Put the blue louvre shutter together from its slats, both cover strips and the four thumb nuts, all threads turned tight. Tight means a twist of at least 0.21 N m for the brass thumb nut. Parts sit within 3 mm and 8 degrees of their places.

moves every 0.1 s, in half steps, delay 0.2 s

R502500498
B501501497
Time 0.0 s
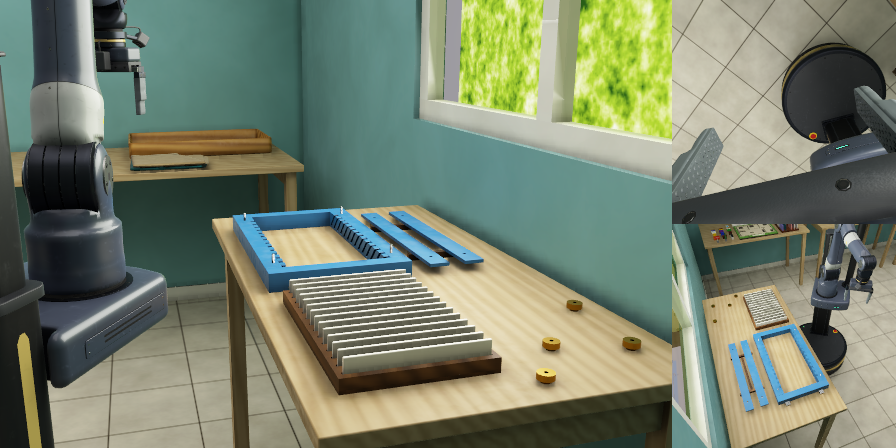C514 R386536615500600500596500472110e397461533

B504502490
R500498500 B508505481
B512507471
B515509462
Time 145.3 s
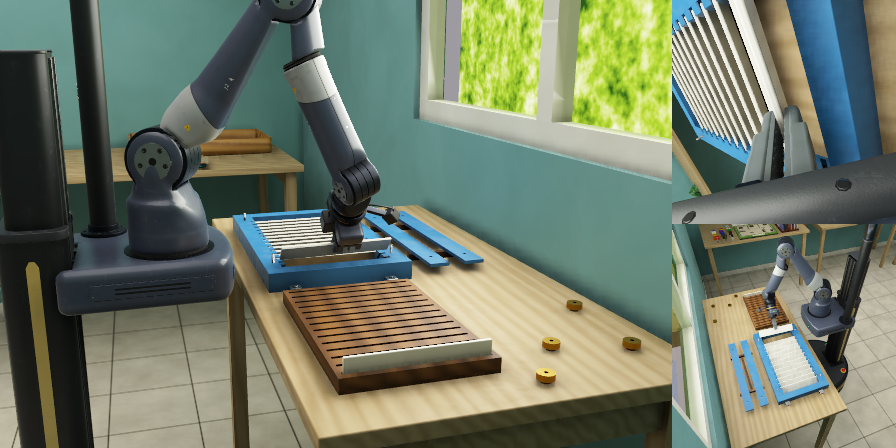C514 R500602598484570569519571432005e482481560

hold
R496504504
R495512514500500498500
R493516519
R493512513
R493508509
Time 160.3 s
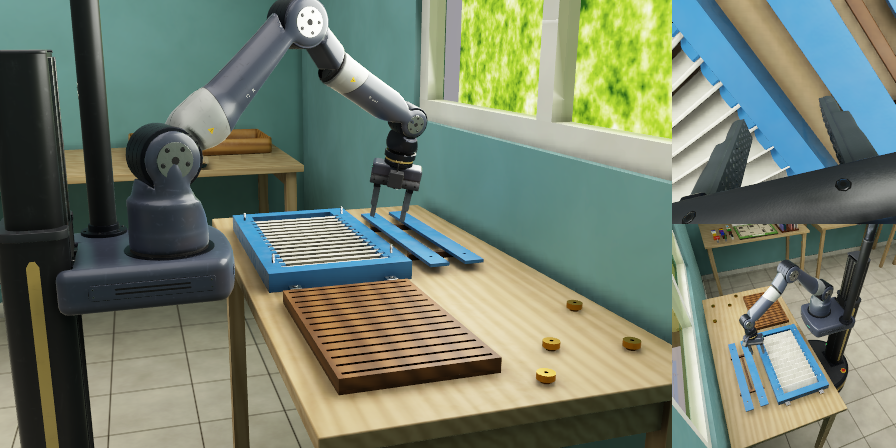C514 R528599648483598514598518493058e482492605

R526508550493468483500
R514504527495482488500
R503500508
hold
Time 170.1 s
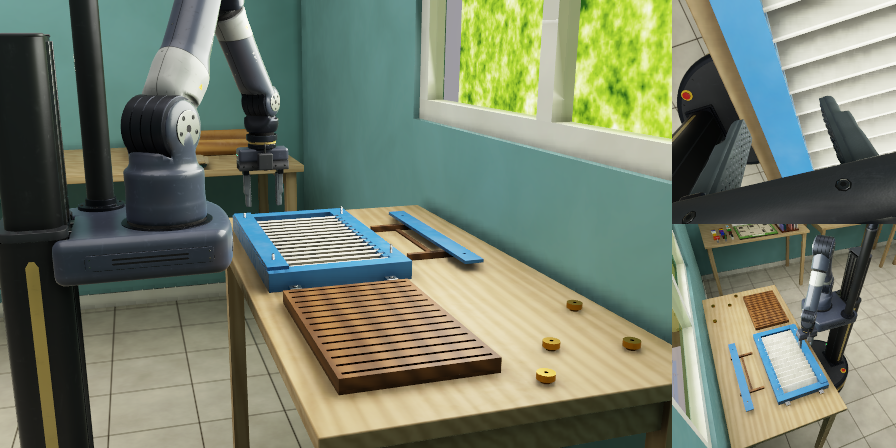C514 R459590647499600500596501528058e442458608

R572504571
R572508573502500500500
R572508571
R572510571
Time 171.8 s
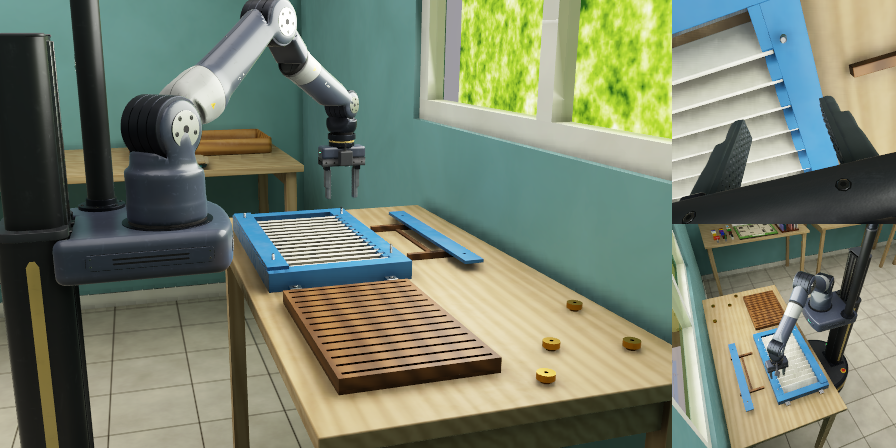C514 R502596691499600500596501528058e465490631

B500498500
B500490500
B500475500
R500496494 B500460501
B500450501
B500446501
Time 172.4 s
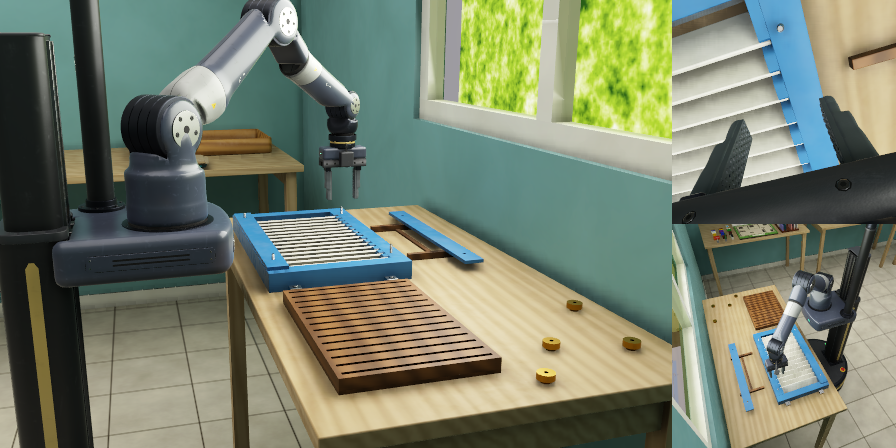C514 R503596687499600500596501528058e466490626

B500448500
B500457500
B500471500
B501487501
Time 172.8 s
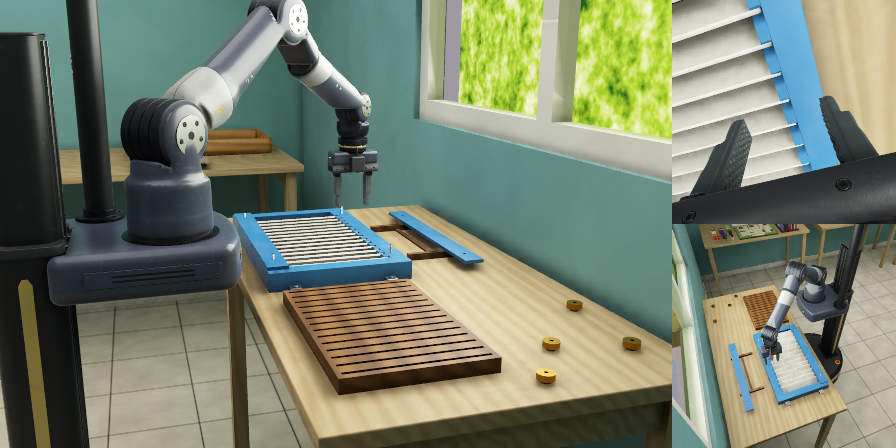C514 R509596665499600500596501528058e473490605

B507498500
B520501500
B535501500
B547500500
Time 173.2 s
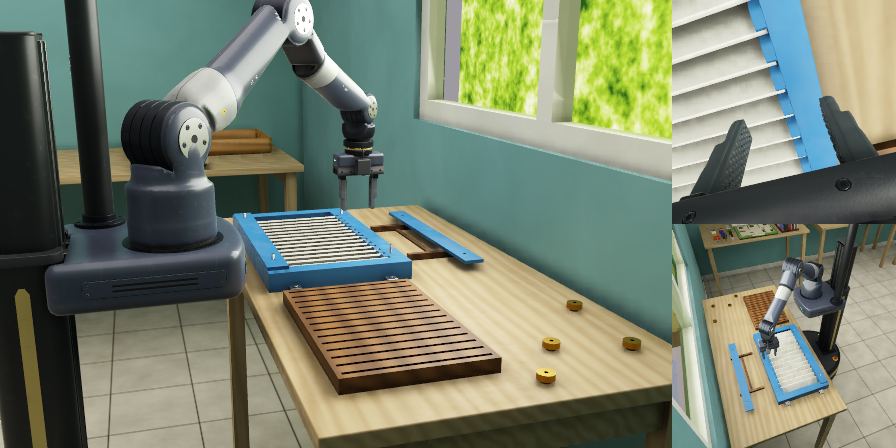C514 R512596658499600500596501528058e476490598

B555500500
B559499500
B559500500
B553500499
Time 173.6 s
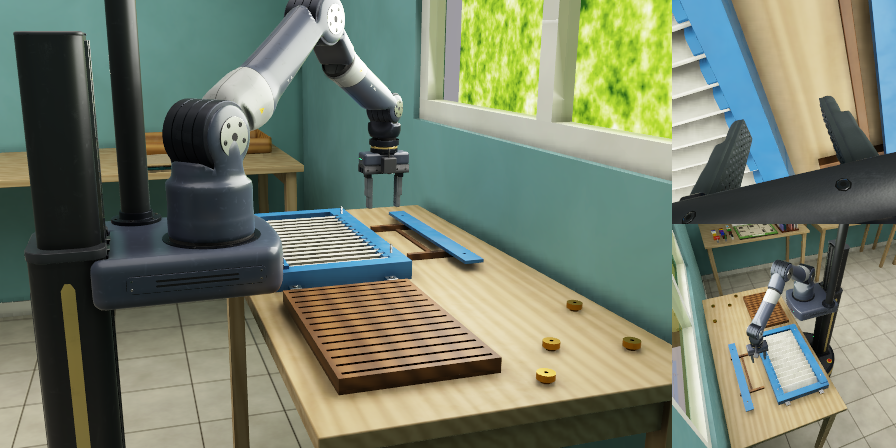C514 R530596664499600500596501528058e493490604

B543500499
B531500500
B517500500
hold
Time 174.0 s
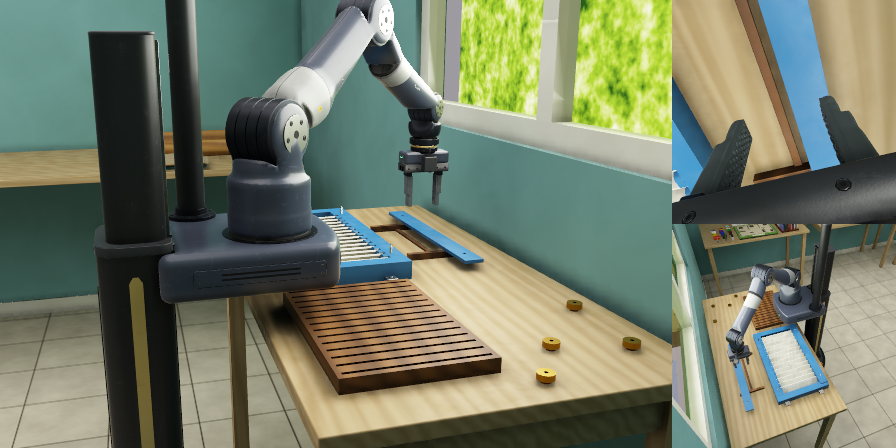C514 R551596670499600500596501528058e516490610

hold
hold
hold
hold
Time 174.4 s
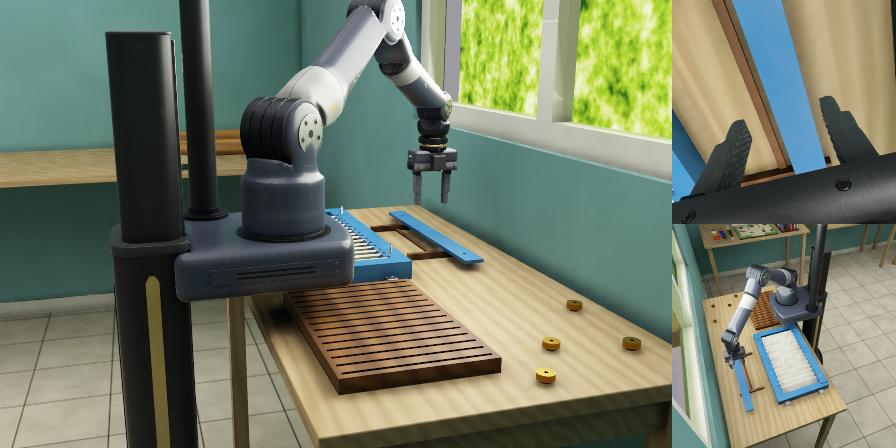C514 R556596671499600500596501528058e519489611

hold
hold
R500528498
R500560498
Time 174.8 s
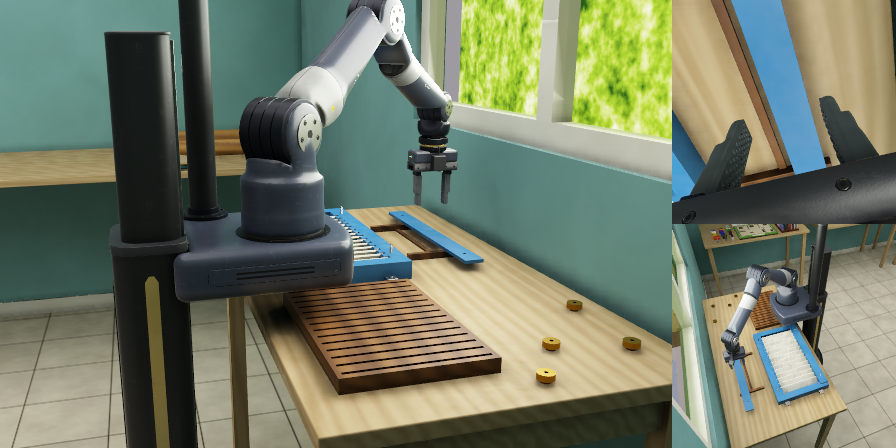C514 R556596671499600500596501528058e520490611

R500574496
R500568496500500498500
R500554498
R498538498
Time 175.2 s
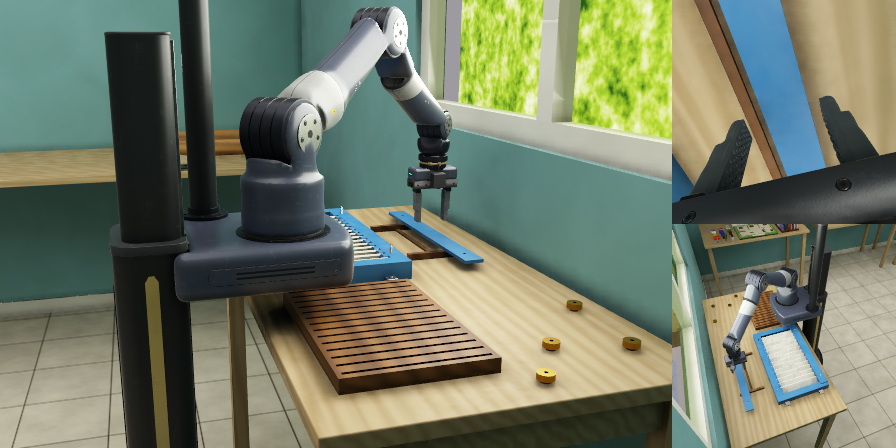C514 R556608671499600500596501528058e522496614

R498518498
R498508498
hold
hold
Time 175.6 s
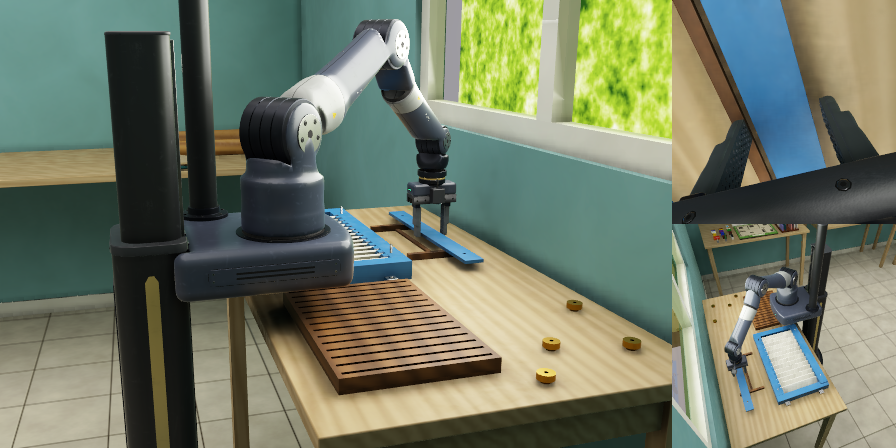C514 R556616671500600500596500528058e523501617

R500498498500500500476
hold
hold
hold
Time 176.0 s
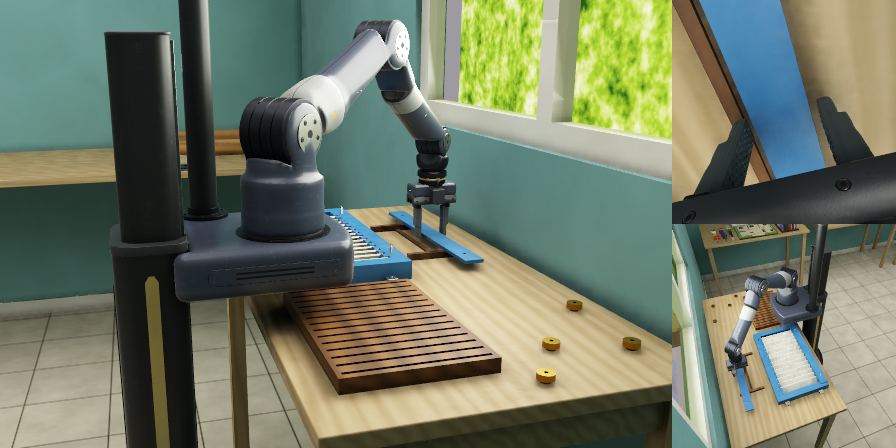C514 R556616671500600500596500528050e523502617

hold
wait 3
R498486498
R498470498
R492452497
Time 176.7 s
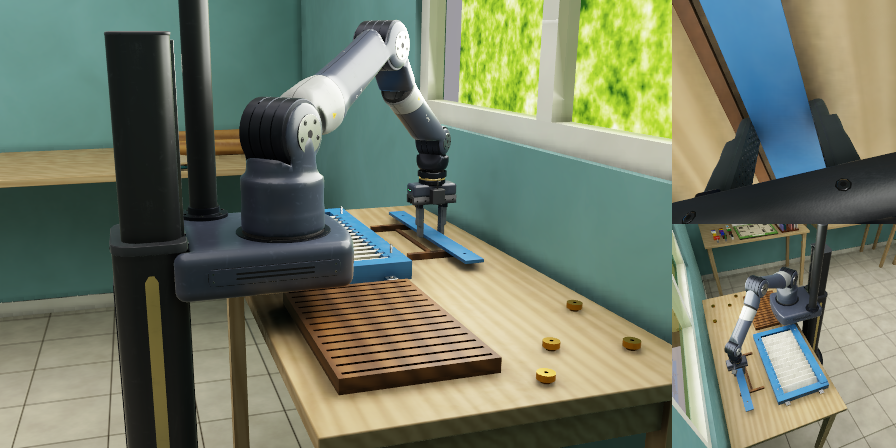C514 R556616671500600500596500528043e523502617

R481442491
R457438485
R432442479
R416456474
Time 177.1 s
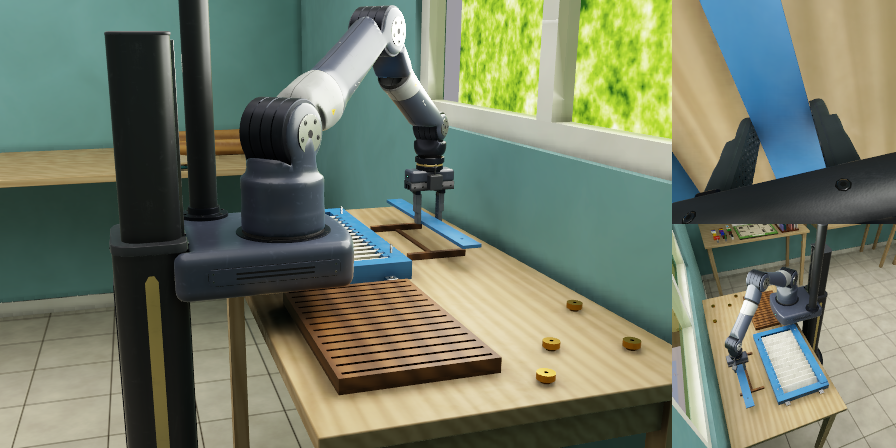C514 R554606670500600500596500528043e521495614

R408474473
R406490471
R406500471
R416508472
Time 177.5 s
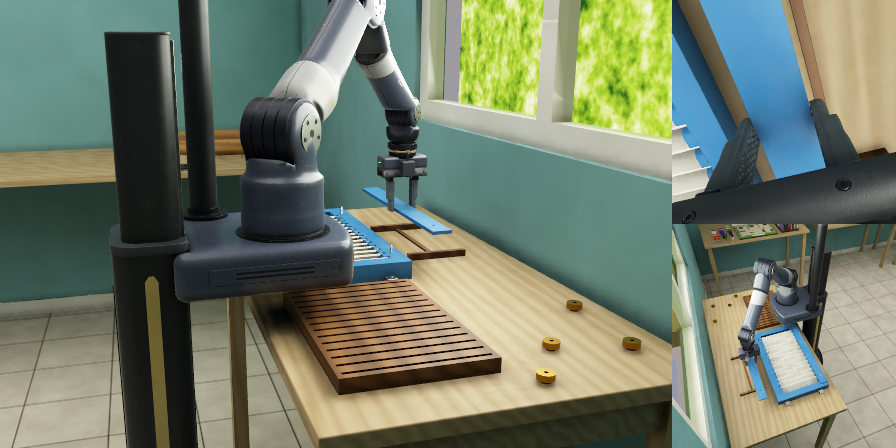C514 R535598665500600500596500528043e511482610

R428512475
R448516482
R463520489
R481512493
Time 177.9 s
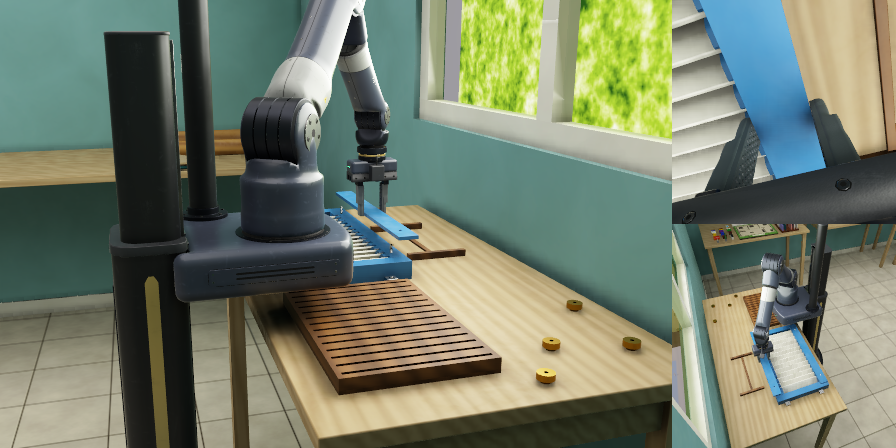C514 R518600660500600500596500528043e501476609

hold
R502498498
hold
hold
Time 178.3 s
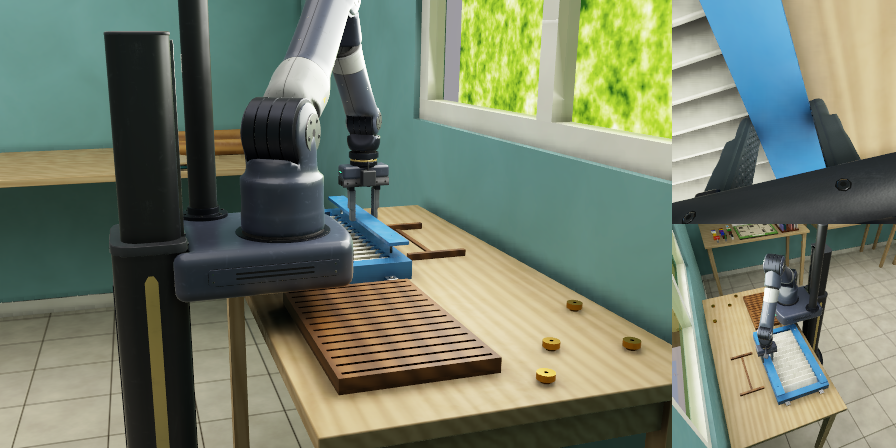C514 R515603659500600500596500528043e499476610

hold
R500504498
R500510498
R500514498
R500514498
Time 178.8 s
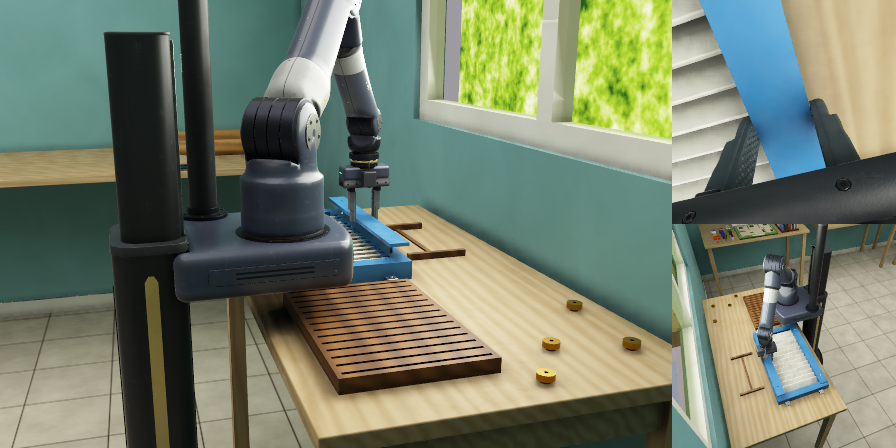C514 R515604659500600500596500528043e500477611

R500518498
R500522498
R500520498
R500514498
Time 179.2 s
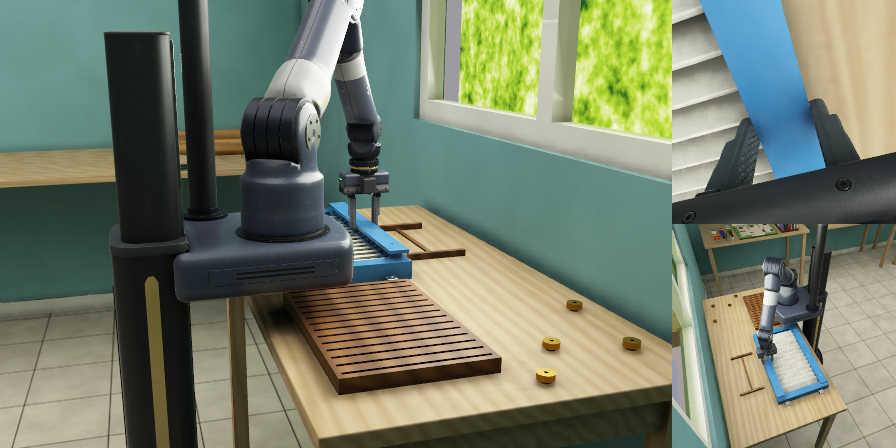C514 R515608659500600500596500528043e500479613

hold
hold
R500506498500500498511
hold
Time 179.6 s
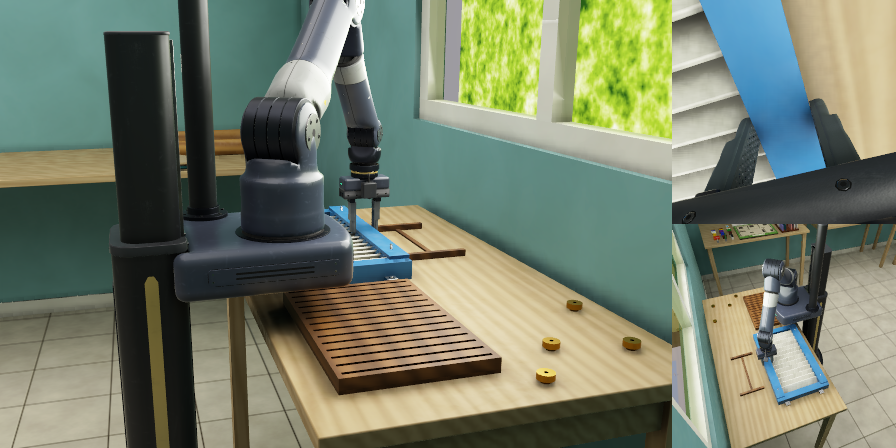C514 R515610659499600500596501528043e501481614

R498506498
R494506496500500500500
hold
hold
R494486496
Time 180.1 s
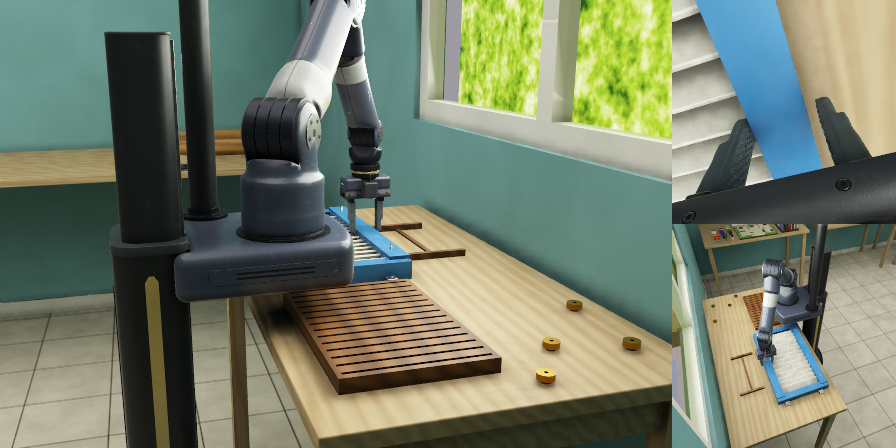C514 R516610659500600500596500528053e501481614

R495468492500502500493
R518454473500508500500
R542454449500518500500
R563466427500526500500
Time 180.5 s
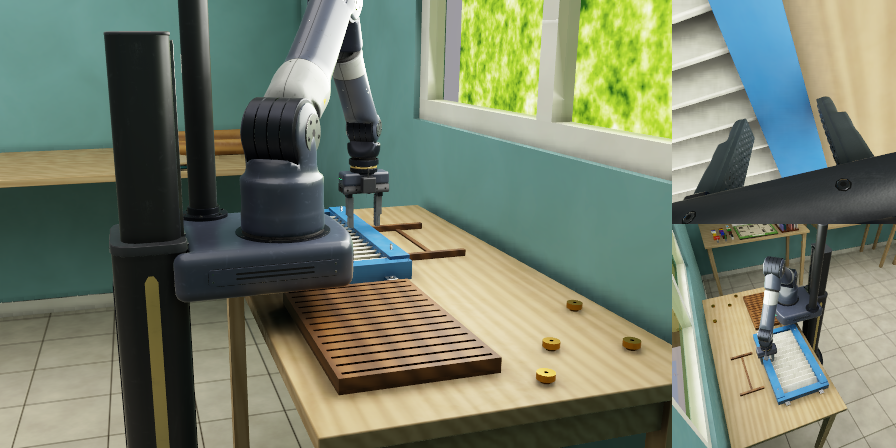C514 R515606658500600500596500527051e500479612

R574478416500532500500
R577486412500536500500
R577492408500540500500
R577496410500540500500
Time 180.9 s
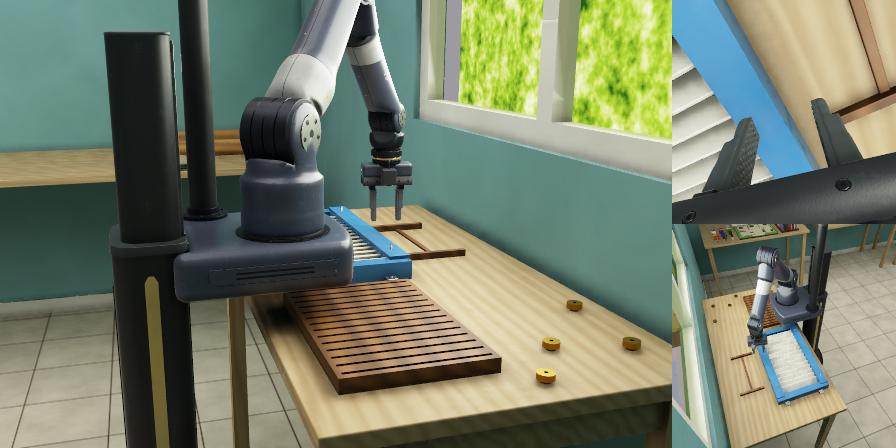C514 R527600645500600500599500510046e506471602

R577496410500540500500
R579498408500540498500
R577500410500540498500
R579502408498540500500
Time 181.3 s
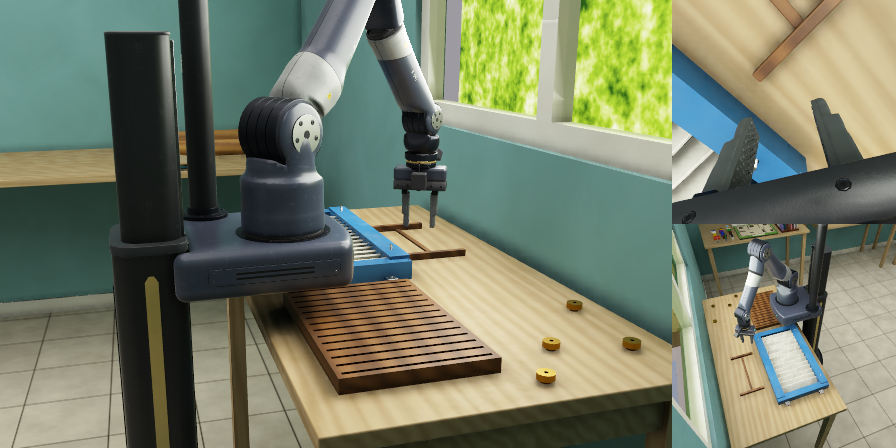C514 R546598623499600501597501477046e516468591

R579504408498542500500
R579504408500542498500
R577506408500540498500
R577506410500538500500
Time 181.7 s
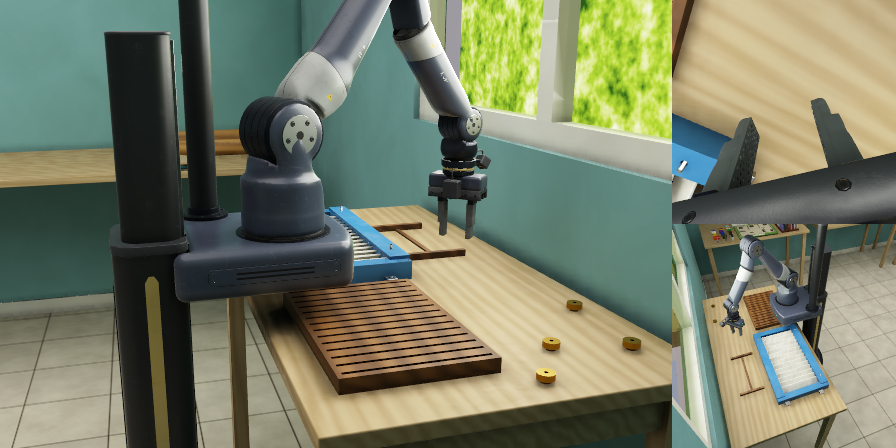C514 R561599607499600500588501452046e526468580

R577508412498538500500
R577508410498538500500
R575510410500536498500
R575512410500536498500
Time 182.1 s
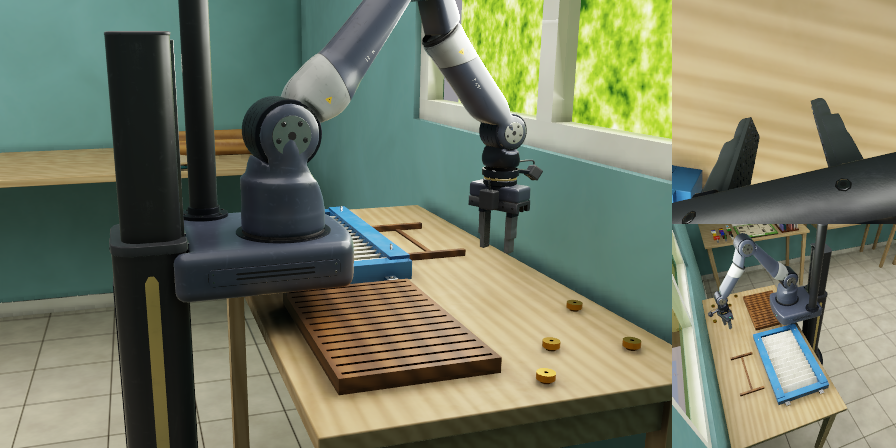C514 R581601585499600500567501426046e536471569

R575512412498534500500
R570512416498528500500
R562514425500522498500
R550514440500516498500
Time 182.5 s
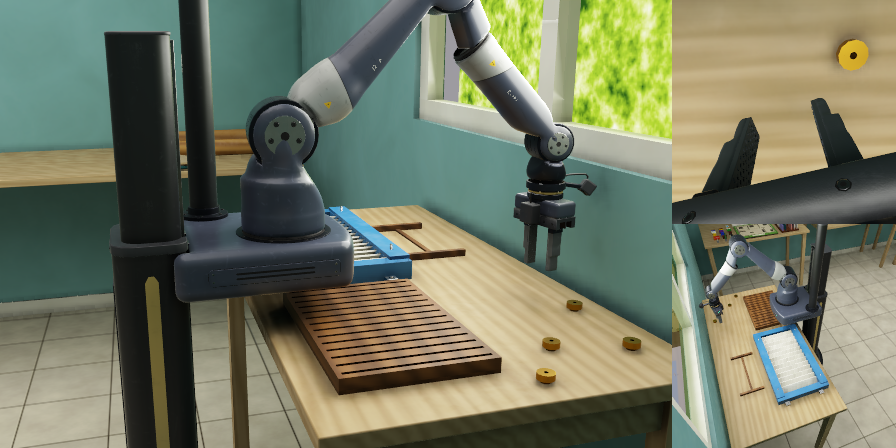C514 R597603566499600500545500411046e545477558

R539512453500510500500
R522506474500506498500
hold
hold
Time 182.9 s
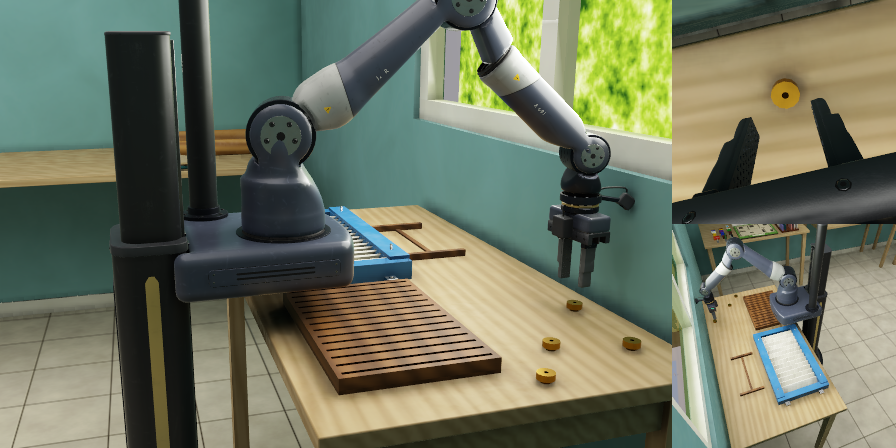C514 R608607554499600501536501407046e552484550

R498498500
hold
hold
R498498500
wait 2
R498534504
R500564506
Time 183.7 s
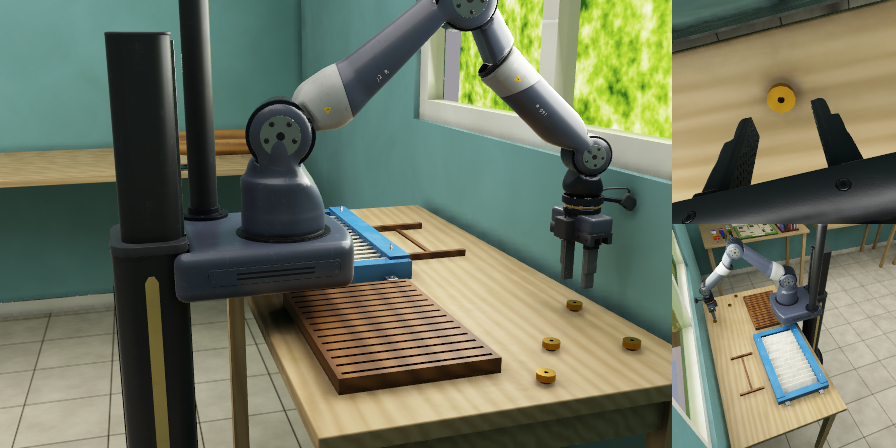C514 R608607554500600500535500406046e552484550

R500564504
R500538500500500500500
R496520500
R498508500
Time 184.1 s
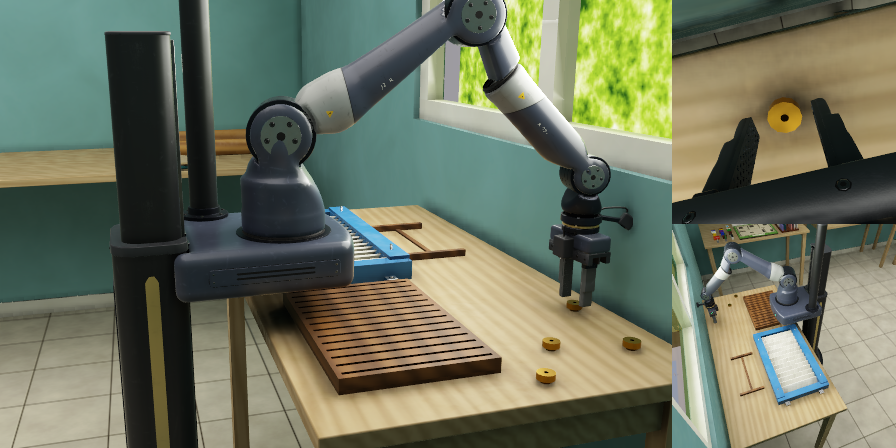C514 R608617555500600500535500406046e556491551

hold
hold
R498498498500500500471
hold
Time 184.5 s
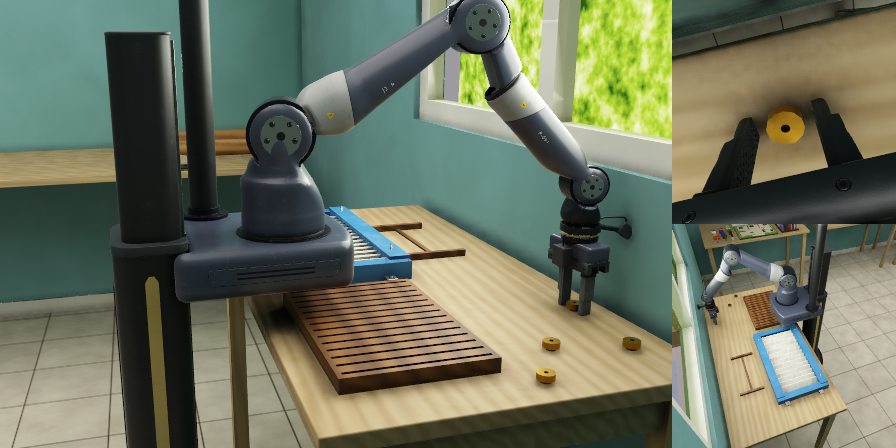C514 R608620555500600500535500406046e557493551

hold
hold
hold
hold
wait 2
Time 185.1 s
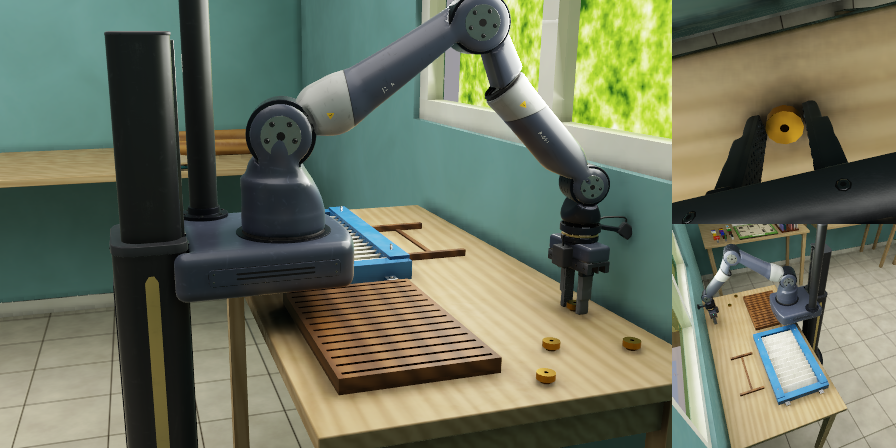C514 R608620555500600500535500406028e557493551

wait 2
R498484500
R496466504
R485446519500494500500
R469432539500490500500
